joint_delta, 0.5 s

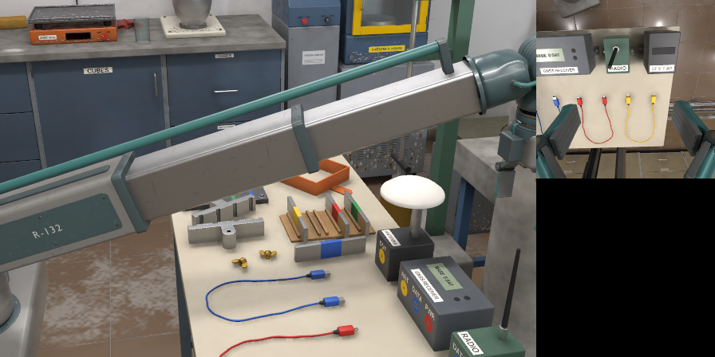R joints 13 109 242 214 0 -109 -13, 891 -201 340, 0 0 -100, 0 -100 0, 96. Torso joints 624. Base. Camera 340 -971 804, 19 88 -43, 98 -21 0

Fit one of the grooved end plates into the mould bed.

R478497482483500503522484 B500500500
